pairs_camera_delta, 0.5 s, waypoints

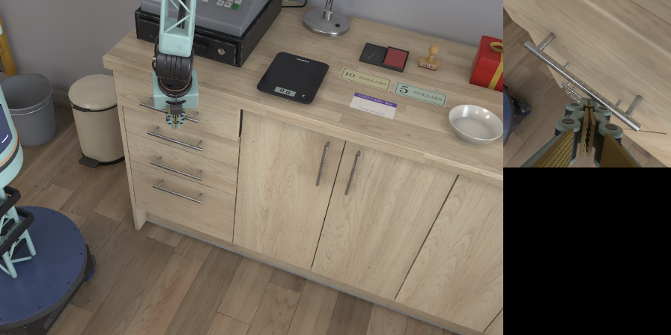R -233 -140 1591, -13 35 93, 98 -6 16, 0. Camera 1844, 7 -70 -71

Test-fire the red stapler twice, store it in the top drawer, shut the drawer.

position x=+12 y=-21 z=+21 rotation rx=+0.7 ry=+0.4 rz=-0.2 grip=+1
